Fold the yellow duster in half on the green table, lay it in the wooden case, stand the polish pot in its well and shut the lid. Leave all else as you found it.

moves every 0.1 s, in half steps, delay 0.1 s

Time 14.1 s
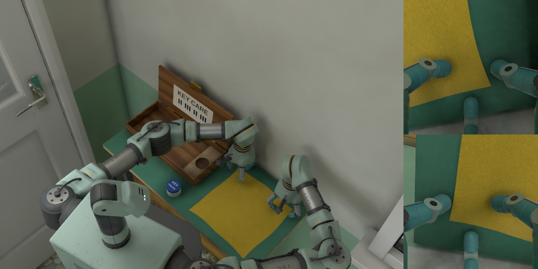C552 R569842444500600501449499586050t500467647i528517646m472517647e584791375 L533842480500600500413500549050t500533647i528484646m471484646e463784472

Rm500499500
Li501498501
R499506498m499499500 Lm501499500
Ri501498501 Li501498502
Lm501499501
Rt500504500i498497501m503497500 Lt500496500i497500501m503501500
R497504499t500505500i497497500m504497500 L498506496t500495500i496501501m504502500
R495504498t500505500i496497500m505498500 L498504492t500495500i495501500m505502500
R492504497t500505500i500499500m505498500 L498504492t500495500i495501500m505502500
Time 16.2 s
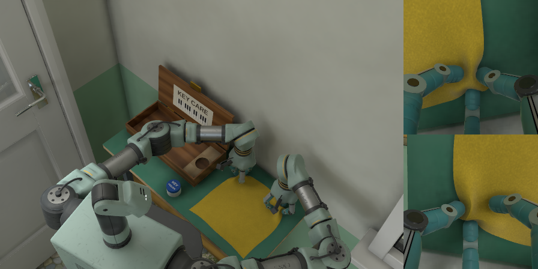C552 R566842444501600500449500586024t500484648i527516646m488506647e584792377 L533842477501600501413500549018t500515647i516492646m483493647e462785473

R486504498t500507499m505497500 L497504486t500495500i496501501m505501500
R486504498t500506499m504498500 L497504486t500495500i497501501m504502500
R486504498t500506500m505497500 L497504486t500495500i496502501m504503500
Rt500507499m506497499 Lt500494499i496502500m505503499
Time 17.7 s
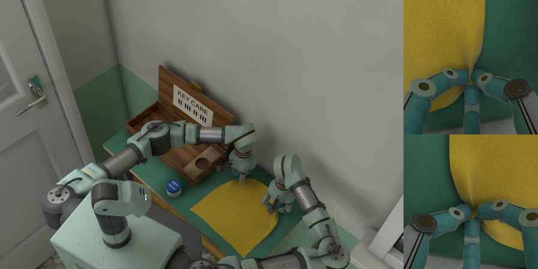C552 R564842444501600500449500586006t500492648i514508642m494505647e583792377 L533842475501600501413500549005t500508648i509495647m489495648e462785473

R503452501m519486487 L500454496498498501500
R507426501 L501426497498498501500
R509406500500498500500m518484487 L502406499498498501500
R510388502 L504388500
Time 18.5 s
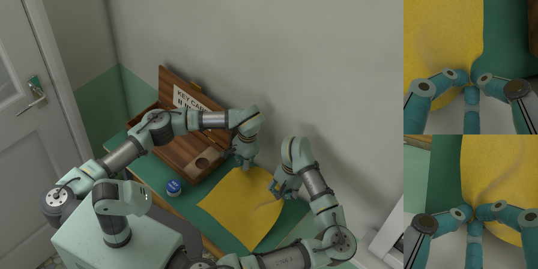C552 R567816445499600500448500585004t500493647i513507641m497508648e585773379 L535817474500600499412500548004t500508648i508495647m489495648e465765470

R507360501e488394508 L506360499
R507368501 L506368499
R504380500 L506380499
R504406500 L504406498
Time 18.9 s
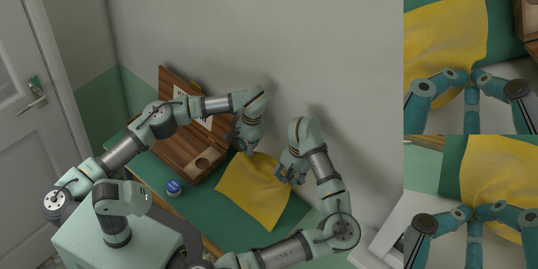C552 R568798445499600499448500585004t500493647i513507641m497508648e583761380 L537798475500600499412500548004t500508648i508495647m489495648e468753465

R502430499 L502432499
R500456500 L499458498
L497478499
hold
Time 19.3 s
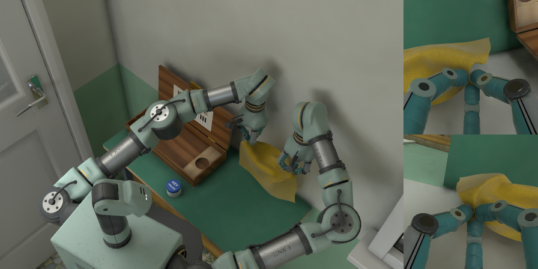C552 R569785445499600499448500585004t500493647i513507641m497508648e581751381 L538786474500600499412500548004t500508648i508495647m489495648e472745457

hold
hold
hold
hold
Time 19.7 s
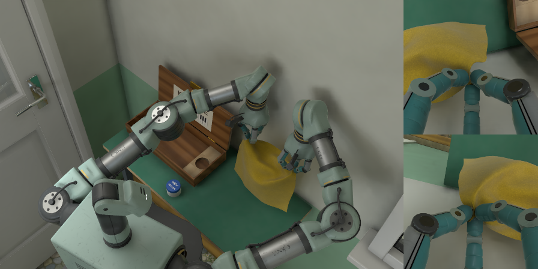C552 R569784445499600499448500585004t500493647i513507641m497508648e581750381 L538784475500600499412500548004t500508648i508495647m489495648e473744455

hold
L491500496
hold
L491500496
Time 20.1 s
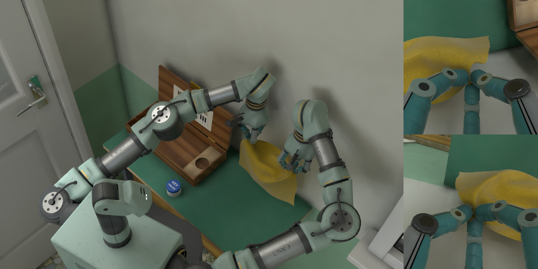C552 R569784445499600499448500585004t500493647i513507641m497508648e581750381 L538784475500600499412500548004t500508648i508495647m489495648e472744456

hold
hold
hold
hold
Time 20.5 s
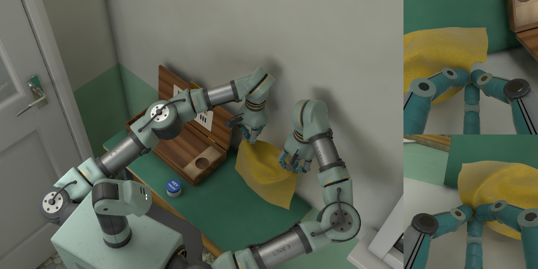C552 R569784445499600499448500585004t500493647i513507641m497508648e581750381 L538785475500600499412500548004t500508648i508495647m489495648e472744457

hold
hold
hold
hold
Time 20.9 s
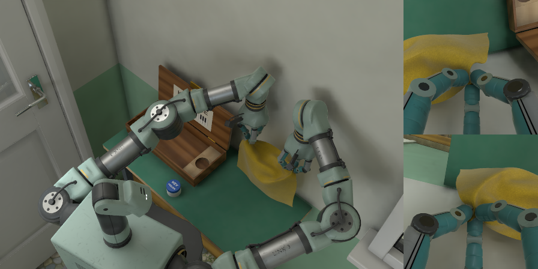C552 R569784445499600499448500585004t500493647i513507641m497508648e581750381 L538785475500600499412500548004t500508648i508495647m489495648e472744457

hold
R495504496502500499500 L490504494
R491512491 L486514491
R485526483 L478528484500498500500
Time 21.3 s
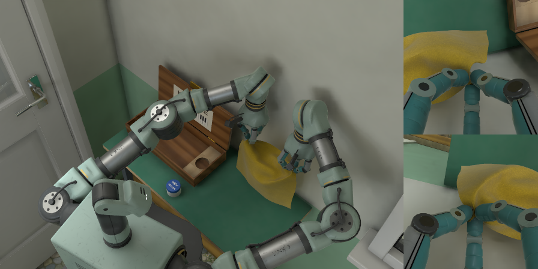C552 R569784445499600499448500585004t500493647i513507641m497508648e581751381 L538785474500600499412500548004t500508648i508495647m489495648e472744457

R475538474 L470540477
R465552462 L459552465502498499500
R456562451502500499500 L451560453
R447566442 L444566444e454568564
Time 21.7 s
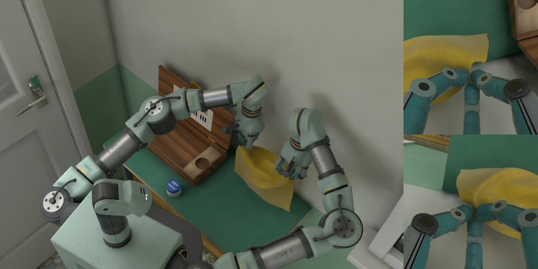C552 R567790442500600500448500585004t500493647i513507641m497508648e583755378 L534790472500600500412500547004t500508648i508495647m489495648e466748465

R443568437 L438568437
R439570435 L437570436
R437570436 L437572436
R437572436 L437572436
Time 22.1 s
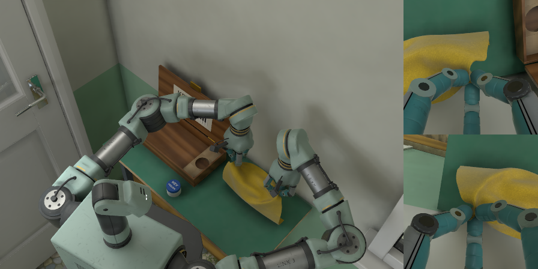C552 R558801433500600501448499585004t500493647i513507641m497508648e586765372 L526801463500600501412500547004t500508648i508495647m489495648e458758475

R438572437 L437574436
R445568441 L442568440
R450560447 L448560448
R460546458 L461546459
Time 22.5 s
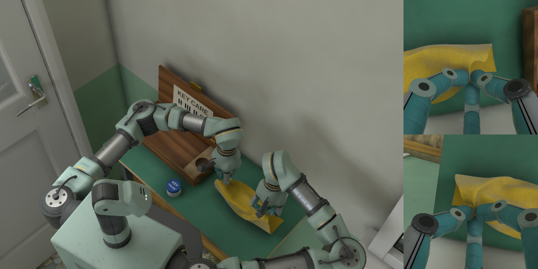C552 R549813423500600501448499585004t500493647i513507641m497508648e587775368 L517813453500600500412500547004t500508648i508495647m489495648e454769480

R471532470 L471532470
R482516482 L482518482
hold
hold
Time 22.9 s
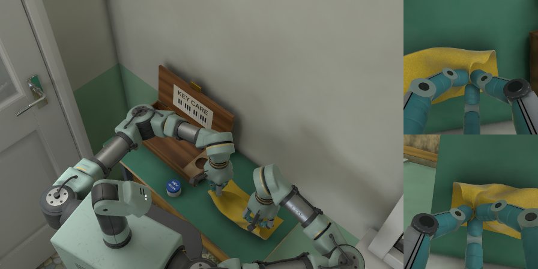C552 R544819418500600501448499585004t500493647i513507641m497508648e588780366 L511820448500600500412500547004t500508648i508495647m489495648e452776481

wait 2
R497498499
hold
L500496500
L501496502
hold
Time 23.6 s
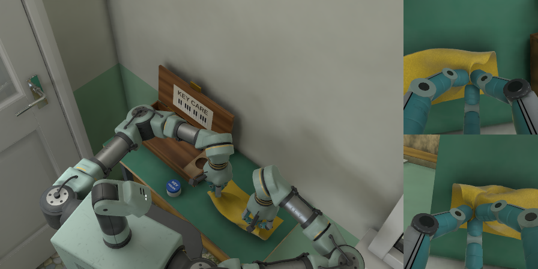C552 R544820418500600501448499585004t500493647i513507641m497508648e588780366 L511820448500600500412500547004t500508648i508495647m489495648e452776481

hold
hold
hold
hold
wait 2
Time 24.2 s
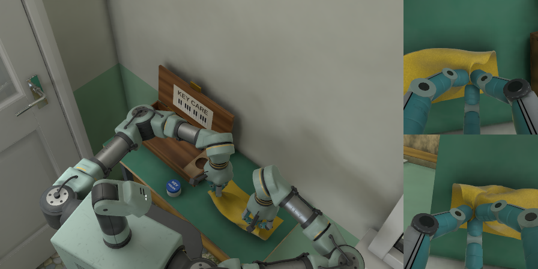C552 R544820418500600501448499585004t500493647i513507641m497508648e588780366 L512820448500600500412500547004t500508648i508495647m489495648e452776481

hold
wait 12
R497498499
R501502506 L503502505
R507510514 L506510512
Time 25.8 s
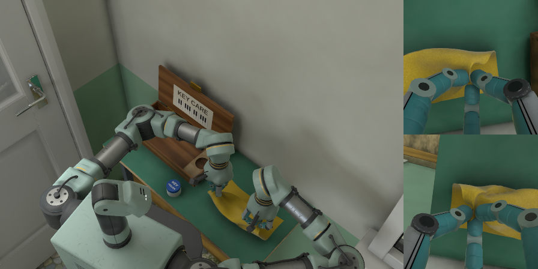C552 R544820418500600501448499585004t500493647i513507641m497508648e588780366 L512820448500600500412500547004t500508648i508495647m489495648e452776481

R519524528499498498500 L516524527
R527536540 L523536540500498500500
R536550549499496498500 L531550551
R541560553 L536560556
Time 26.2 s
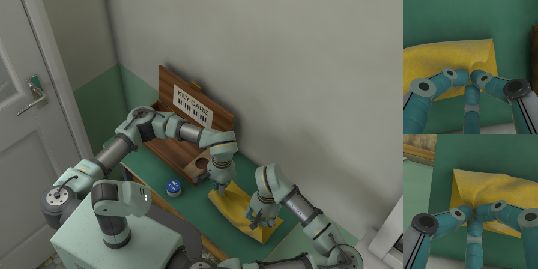C552 R548825423500600500447500585004t500493647i513507641m497508648e587782368 L515825453500600500411500547004t500508648i508495647m489495648e452778481

R542566550500498500500 L534566552
R538566543 L530566545
R530560532 L523558535
R522550520 L517550525
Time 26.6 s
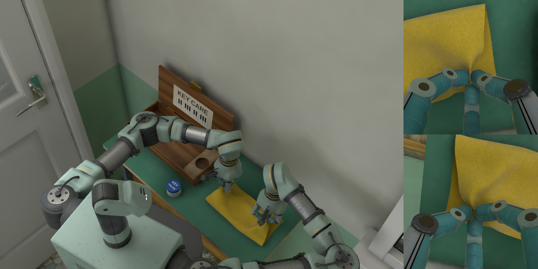C552 R554834430500600500446500584004t500493647i513507641m497508648e586786369 L520834460499600500411500546004t500508648i508495647m489495648e453782480

R513536511 L511538517
R505524506 L505526509
R502512504
hold
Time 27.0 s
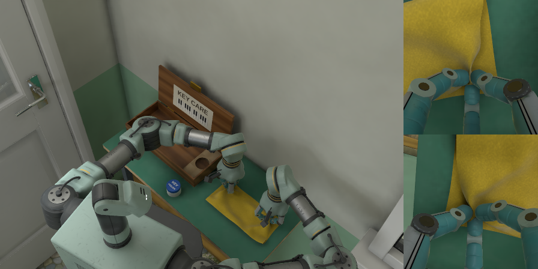C552 R556840432500600500446500584004t500493647i513507641m497508648e586790369 L523840463500600500411500546004t500508648i508495647m489495648e454786479

hold
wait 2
R500498500t500512493i498499499m514486489 L496498502t500487492i485509490m518508489
R504498500t500496498i505503502m498495496 L498498505t500502497i499501496m504500495
R506498499t500479500i514508505m480505499 L497498508t500520499i515492500m488491498
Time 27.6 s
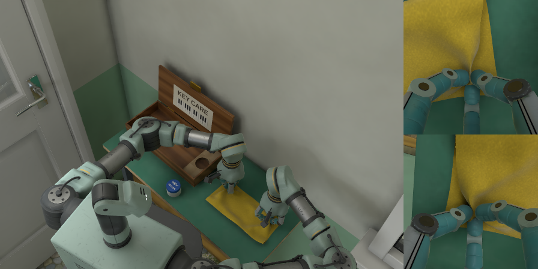C552 R557841432500600500446500584004t500493647i513507642m496508648e586790369 L523841463500600500411500546004t500508648i508495646m489495648e454787479

R506496499t500475500i516510505m474509499 L497498508t500523499i521488501m482488499
R506496499t500477500m476512501 L497496508t500523500i522488502m480488501
R506496499t500489500m487507500 L497496508t500511500i512493501m489493501
R507496501m495503500 L497496508t500504500i504498500
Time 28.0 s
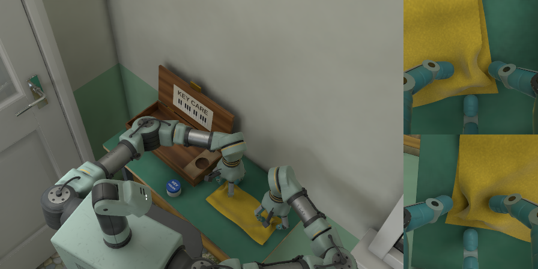C552 R558841432500600500446500584050t500466646i528517646m471516646e586790368 L523841465500600500411500546051t500534646i529483647m471484647e454787479

R506496499 L495496507
R501488497500496500500t500501500 L493490504500504500500
R495480491500490500500 L489480497500510500500
R484470481500480500500 L481470485500520500500
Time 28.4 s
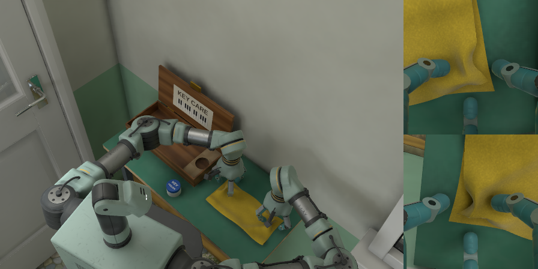C552 R559841432500600500446500584052t500466647i529517647m470517646e586790368 L522841466500600500412500547052t500534646i529483647m471483647e453787479

R473464469500468500500 L470464473500532500500e488482511
R461464455500454500500 L455466460500546500500e479484516
R450472443500444500500 L445472450500558500500
R448488439500442500500 L441488447500560500500
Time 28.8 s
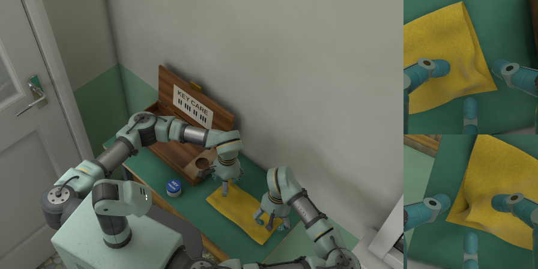C552 R554835426500600500429500570052t500466647i529517647m470517646e587786365 L517835461500600500424500565052t500534646i529483647m471483647e450783482

R450504443500446500500 L445504450500556500500
R461520455499458498500 L456520462500544500500
R472528467500470500500 L467528472500532500500
R484528481 L480530483
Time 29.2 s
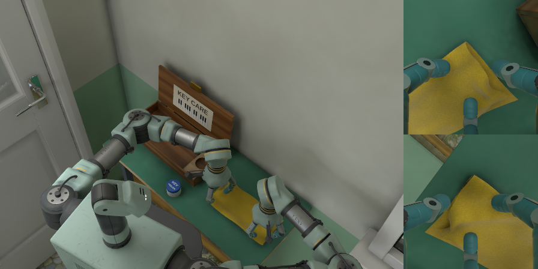C552 R548837419501600500413500550052t500466647i529517647m470517646e588786362 L509837454500600501444500583052t500534646i529483647m471483647e446784484

R491524491 L489526492
R495516496 L495516496
hold
hold
